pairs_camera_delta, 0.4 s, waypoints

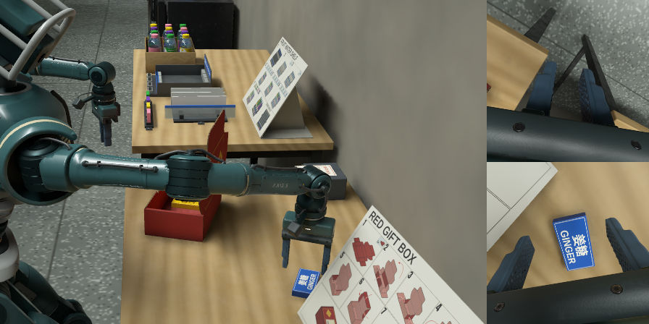R 140 235 1470, -5 92 39, -96 -15 22, 78. L -417 -67 1961, -3 91 40, -47 -37 80, 26. Base. Camera 1682, 4 -91 -41

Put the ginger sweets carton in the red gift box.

R: position x=+12 y=+41 z=+77 rotation rx=-0.2 ry=-0.3 rz=-0.7 | L: position x=+0 y=+0 z=+0 | base forward=+0 left=+0 turn_left=+0.0
